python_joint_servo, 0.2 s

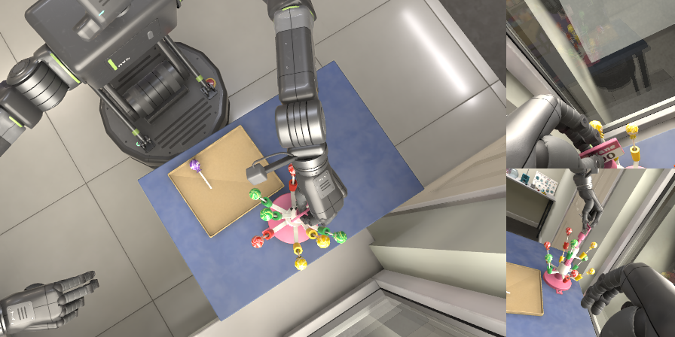R joints 141 73 -101 72 148 -85 -45, 501 -393 1060, 7 45 -89, 51 75 42, 34, tips 15 22 125, 23 71 126, 6 71 126, -10 40 66, -21 39 59. L joints 142 10 -111 53 111 -63 43, 692 17 1074, 3 -22 -97, -100 6 -5, 0, tips 15 -39 124, 24 -53 125, 6 -54 125, -10 -42 56, -22 -42 51. Torso joints 128. Camera 667 -87 1899, -13 10 -99, 67 74 -1
right.servo_j([2.468, 1.281, -1.755, 1.248, 2.575, -1.480, -0.787])
right.gripper.move(0.034)
right.move_thumb(0.015, 0.022, 0.125)
right.move_index(0.023, 0.071, 0.126)
right.move_middle(0.006, 0.071, 0.126)
right.move_ring(-0.010, 0.040, 0.066)
right.move_little(-0.021, 0.039, 0.059)
left.servo_j([2.477, 0.176, -1.930, 0.929, 1.941, -1.106, 0.747])
left.gripper.move(0.000)
left.move_thumb(0.015, -0.039, 0.124)
left.move_index(0.024, -0.053, 0.125)
left.move_middle(0.006, -0.054, 0.125)
left.move_ring(-0.010, -0.042, 0.056)
left.move_little(-0.022, -0.042, 0.051)
torso.move(0.128)

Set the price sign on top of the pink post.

right.move_middle(0.006, 0.072, 0.126)
left.servo_j([2.473, 0.185, -1.933, 0.950, 1.932, -1.095, 0.760])
left.move_thumb(0.017, -0.054, 0.118)
left.move_index(0.022, -0.046, 0.123)
left.move_middle(0.005, -0.048, 0.122)
left.move_little(-0.021, -0.041, 0.051)
